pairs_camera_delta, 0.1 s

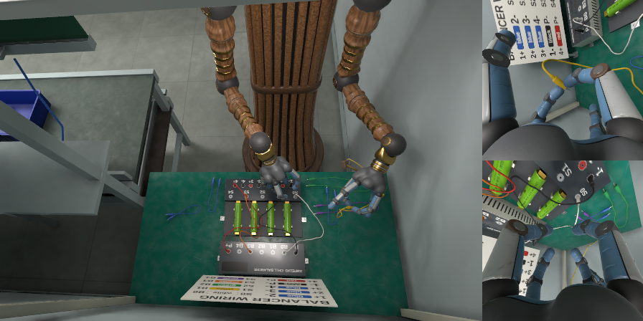R 190 120 1285, 42 66 62, 90 -20 -40, 60, tips 0 -40 179, 40 0 179, 0 40 179, -40 0 179. L 416 188 1121, -43 86 26, -42 -45 79, 5, tips 0 15 161, 115 0 177, 0 -9 159, -116 0 177. Base. Camera 1466, -10 -39 -92

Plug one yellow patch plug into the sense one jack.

R: position x=+0 y=+0 z=+0 rotation rx=+0.0 ry=+0.0 rz=-0.2 grip=+1 thumb thumb_x=+0 thumb_y=+0 thumb_z=+0 index index_x=+0 index_y=+0 index_z=+0 middle middle_x=+0 middle_y=+0 middle_z=+0 ring ring_x=-1 ring_y=+0 ring_z=+0 | L: position x=-20 y=+4 z=-30 rotation rx=-8.1 ry=+2.7 rz=+3.6 grip=-5 thumb thumb_x=+0 thumb_y=-11 thumb_z=-8 index index_x=+1 index_y=+0 index_z=+0 middle middle_x=-1 middle_y=+14 middle_z=-11 ring ring_x=+0 ring_y=+0 ring_z=+0 | base forward=+0 left=+0 turn_left=+0.0
